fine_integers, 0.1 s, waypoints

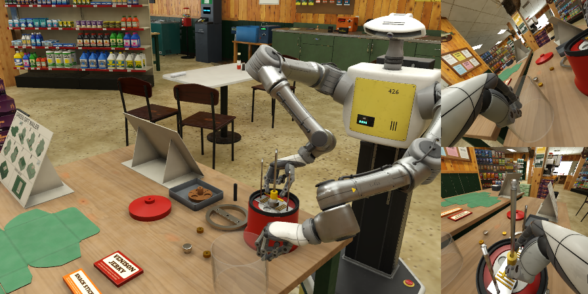R 585 -166 183, 53 4 -85, 7 -100 -1, 22, tips 14 24 134, 16 77 135, 7 47 77, -11 44 69. L 834 -32 135, 12 -34 -93, -32 87 -36, 0, tips 17 -43 133, 26 -58 135, 6 -56 135, -11 -47 60. Base. Camera 1569 411 794, -72 -59 -37, -64 77 0
58534,-16600,18266,-29936,-1029,-8530,2180,1426,2408,13362,1612,7687,13530,682,4728,7730,-1064,4433,6855,83411,-3177,13528,-5301,29803,-5618,0,1742,-4300,13282,2558,-5754,13489,650,-5624,13499,-1086,-4682,6039,0,0,0

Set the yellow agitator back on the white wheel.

58531,-16601,24262,-30051,-1102,-8658,2192,1451,2361,13342,1586,7674,13529,629,4730,7898,-1067,4372,7135,83413,-3236,13530,-5336,29709,-5674,0,1438,-8085,11101,2049,-3547,12393,450,-3366,11939,-1085,-4613,6073,18,-56,-1
